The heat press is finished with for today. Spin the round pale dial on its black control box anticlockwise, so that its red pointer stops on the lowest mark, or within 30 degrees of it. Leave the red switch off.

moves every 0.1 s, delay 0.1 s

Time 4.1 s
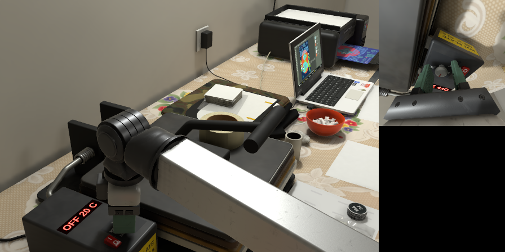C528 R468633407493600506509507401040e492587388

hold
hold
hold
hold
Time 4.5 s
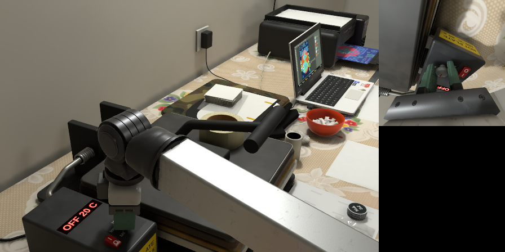C528 R468633407492599507509507401025e492587388

hold
R501498499500499500500
R501498499501494499500
R501498499501486499500
R501498498502476498500
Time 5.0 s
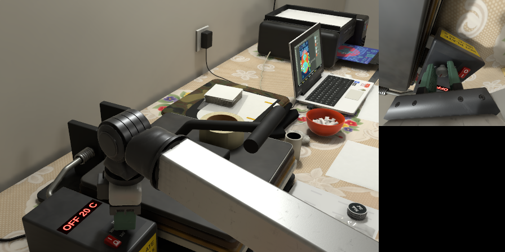C528 R468633407492599507515508402026e492587388

R501498498503467498500
R501498498504460497500
R501498498504456497500
R502498497504455497500
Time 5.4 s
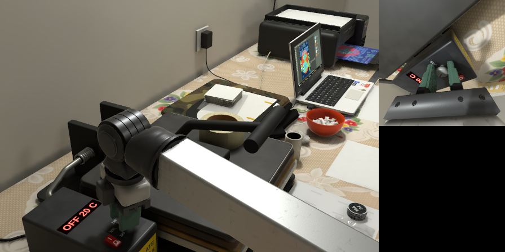C528 R468633407492599507561510422026e492587388

R502498497504454497500
R502498497504454496500
R502498497503454496500
R503498496503454495500
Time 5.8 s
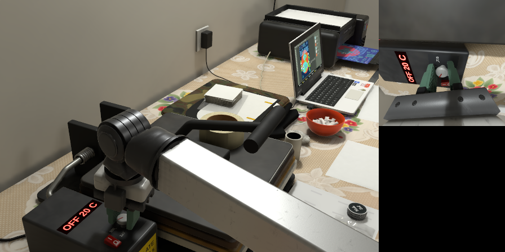C528 R467633408491599508597511477026e492587388

R503498496503455495500
R504498496503460495500
R504498496502466495500
R504499497501475496500
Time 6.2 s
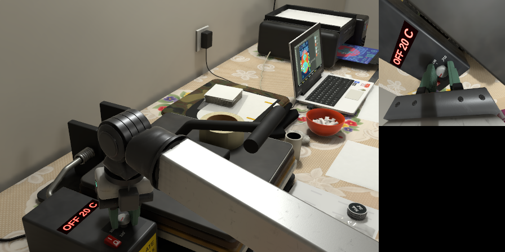C528 R467633408490599508592506538026e492587388

R504499497501484497500
hold
R505499497500497498500
hold
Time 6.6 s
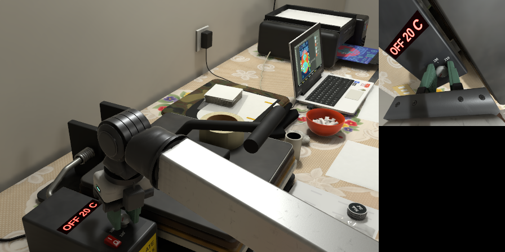C528 R467633408490599507583504555026e492587388

hold
R505499497500500498514
hold
hold
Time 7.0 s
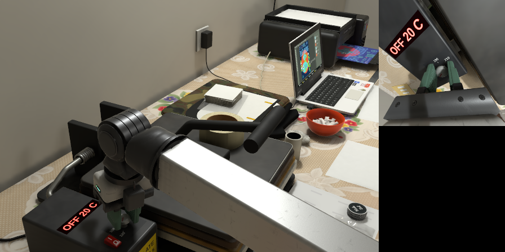C528 R467633408490599507583504556026e492587388

hold
R501497500
R501490500
R502481499
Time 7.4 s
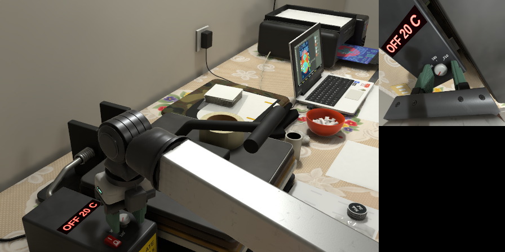C528 R468633407492599507583503556040e492587387

R505469496
R508461494500500500528
R510458493
R511458492500500500540
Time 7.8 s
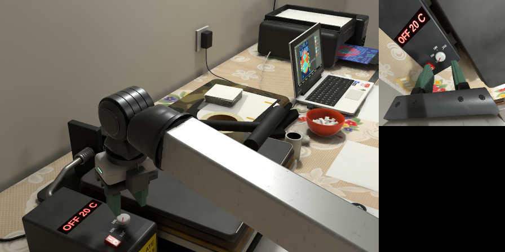C528 R470620405492599507583503556040e494577386

R511462492500500500540
R511468492500500500515
R508478494
R506487496
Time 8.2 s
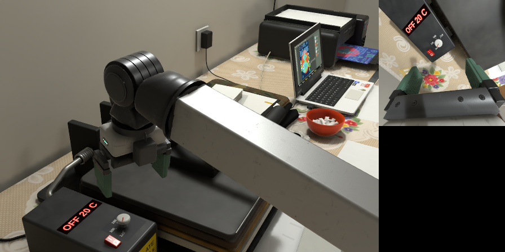C528 R474605401492599507583503556094e498562383

hold
hold
hold
hold
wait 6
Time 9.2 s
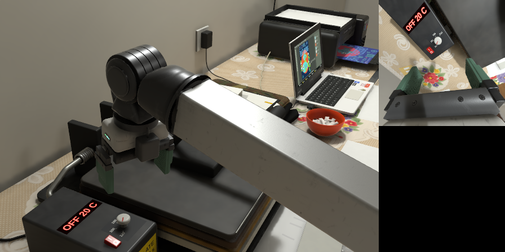C528 R475604401492599507583503556094e499560382

hold
hold
hold
hold
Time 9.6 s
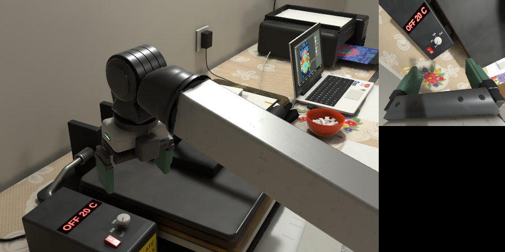C528 R475604401492599507583503556094e499560382

hold
hold
hold
hold
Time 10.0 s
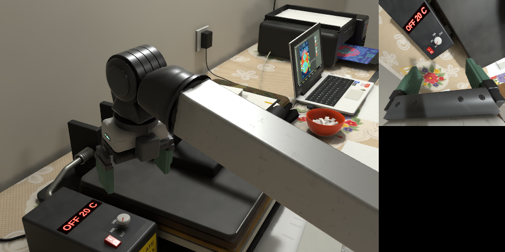C528 R475604401492599507583503556094e499560382

done
